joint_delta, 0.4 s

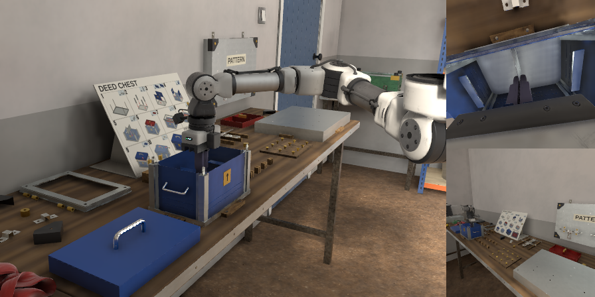R joints 50 99 -91 100 98 -88 -130, 753 -1 76, 0 0 -100, 0 -100 0, 2. Torso joints 575. Base. Camera 224 868 445, 45 -84 -28, -88 -48 2

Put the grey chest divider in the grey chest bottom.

R500493495503491504502498 B500500500
